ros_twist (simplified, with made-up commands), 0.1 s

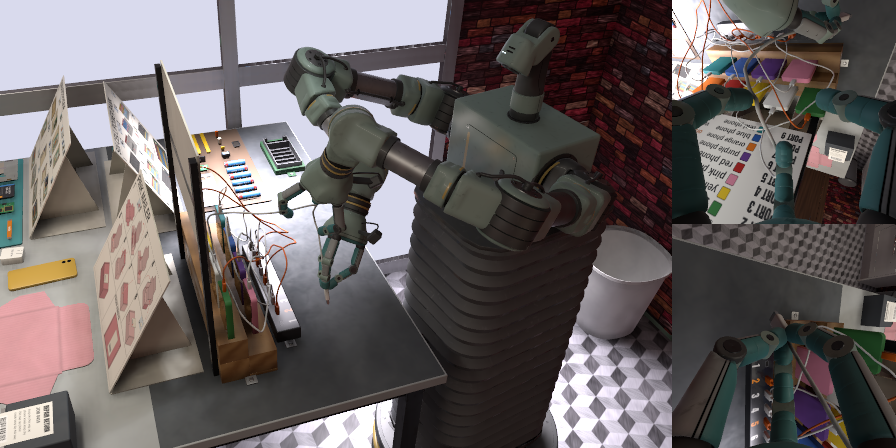R 510 30 206, 56 35 -75, 78 -54 32, 0, tips 0 -5 146, 9 4 148, -9 4 148. L 546 15 374, 12 -41 -90, -22 88 -43, 62, tips 0 39 141, 34 -19 141, -33 -19 141. Base. Camera 1034 944 1116, -41 -70 -59, -87 49 3

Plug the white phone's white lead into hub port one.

right_twist: {linear: {x: 0.031, y: -0.076, z: -0.059}, angular: {x: -0.27, y: 0.09, z: 0.33}}
right_gripper: {position: 0.000}
right_thumb: {thumb_x: 0.000, thumb_y: 0.000, thumb_z: 0.000}
right_index: {index_x: 0.000, index_y: 0.000, index_z: 0.000}
right_middle: {middle_x: 0.000, middle_y: 0.000, middle_z: 0.000}
left_twist: {linear: {x: -0.002, y: 0.046, z: 0.096}, angular: {x: 0.15, y: -0.23, z: -0.19}}
left_gripper: {position: 0.062}
left_thumb: {thumb_x: 0.000, thumb_y: 0.000, thumb_z: 0.000}
left_index: {index_x: 0.000, index_y: 0.000, index_z: 0.000}
left_middle: {middle_x: 0.000, middle_y: 0.000, middle_z: 0.000}
cmd_vel: {linear: {x: 0.000, y: 0.000}, angular: {z: 0.00}}
